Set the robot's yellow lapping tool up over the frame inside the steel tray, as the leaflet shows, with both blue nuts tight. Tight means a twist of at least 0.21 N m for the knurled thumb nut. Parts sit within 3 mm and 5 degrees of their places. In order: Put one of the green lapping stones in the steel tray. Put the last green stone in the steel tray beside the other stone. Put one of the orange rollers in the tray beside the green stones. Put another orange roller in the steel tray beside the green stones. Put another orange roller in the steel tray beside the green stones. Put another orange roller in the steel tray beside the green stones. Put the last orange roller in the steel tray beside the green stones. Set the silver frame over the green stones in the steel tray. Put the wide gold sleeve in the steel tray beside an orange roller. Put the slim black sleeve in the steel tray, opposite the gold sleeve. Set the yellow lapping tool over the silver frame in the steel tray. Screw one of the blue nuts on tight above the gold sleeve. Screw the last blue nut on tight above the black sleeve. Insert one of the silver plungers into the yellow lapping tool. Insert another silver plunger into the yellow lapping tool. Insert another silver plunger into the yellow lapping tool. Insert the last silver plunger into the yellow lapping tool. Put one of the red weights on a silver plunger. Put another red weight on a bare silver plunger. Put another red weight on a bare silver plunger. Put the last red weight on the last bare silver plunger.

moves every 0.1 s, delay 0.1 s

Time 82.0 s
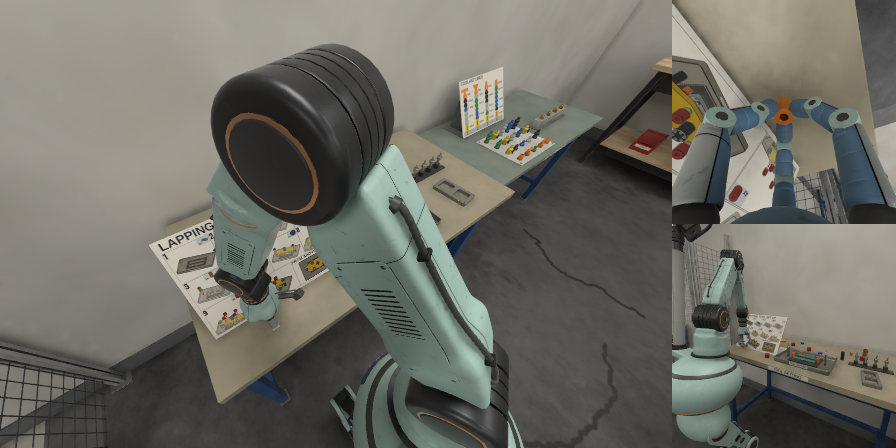C550 R455665308500600500461500408014t500485646i513508646m487508646e494527293

R520471515500504499500
R529475523500505500500
R536483528500506500500
R539491530500506499500
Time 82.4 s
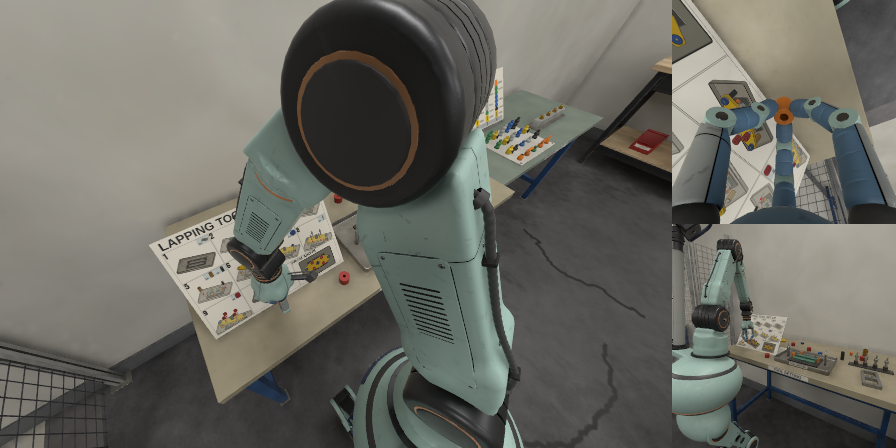C550 R465653316500600500455500411014t500485646i513508646m487508646e507519290

R540496531501506499500
R540499531501506499500
R541500531500506499500
R542500531500506499500
